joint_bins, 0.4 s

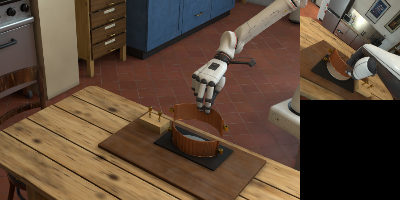R joints 43 -1 134 63 53 -132, 509 -165 168, 27 8 -96, 92 29 28, 0, tips 22 58 176, 34 76 178, 9 77 178, -14 61 79, -31 59 72. Torso joints 451. Base. Camera 1566 888 1055, -51 -69 -50, -81 58 3

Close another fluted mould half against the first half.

120 127 139 154 105 122 0 128 128 128 128 128 128 128 128 128 128 128 128 128 128 128 128 128 128 128
